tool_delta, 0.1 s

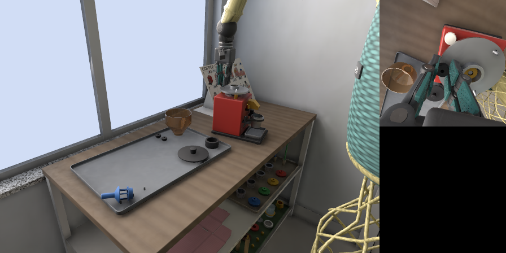R 159 297 1162, 0 100 0, 83 0 -56, 20. Base. Camera 1327, 0 42 91, 100 -1 0

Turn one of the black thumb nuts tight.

R500500495499500492515 B500500500
